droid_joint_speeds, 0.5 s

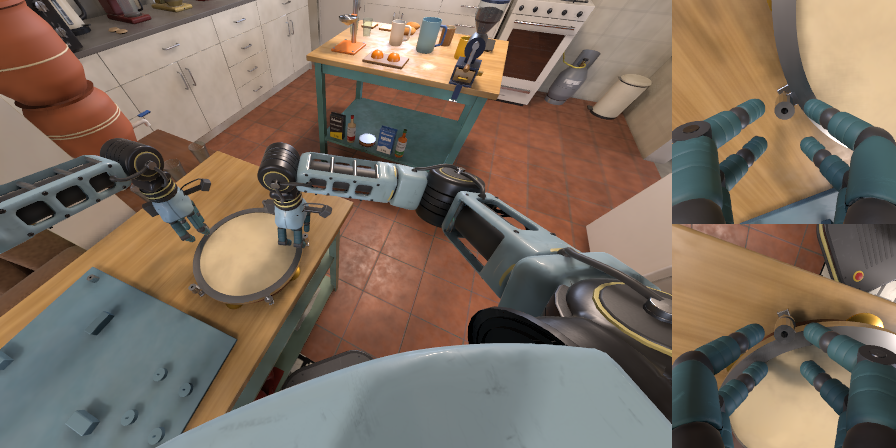R joints 67 18 -75 93 -112 98 96, 451 -22 63, 0 0 -100, -90 44 0, 30, tips 19 -23 130, 19 24 131, -19 22 131, -19 -23 131. L joints 91 40 -103 79 -87 78 -124, 551 230 65, 0 0 -100, -95 -31 0, 30, tips 19 24 131, 19 -23 131, -19 -23 131, -19 23 131. Torso joints 682. Base. Head -18 54. Camera 124 -21 552, 55 -18 -82, -30 -95 0

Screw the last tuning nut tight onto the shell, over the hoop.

[0.04, 0.07, 0.06, 0.08, 0.06, 0.07, 0.00, 0.73, 0.000, 0.000, 0.000, 0.000, 0.000, 0.000, 0.000, 0.000, 0.000, 0.000, 0.000, 0.000, 0.09, 0.20, 0.02, 0.19, 0.01, 0.08, 1.18, 0.73, 0.000, 0.000, 0.000, 0.000, 0.000, 0.000, 0.000, 0.000, 0.000, 0.000, 0.000, 0.000, 0.000, 0.000, 0.000, 0.000, 0.00, 0.00]
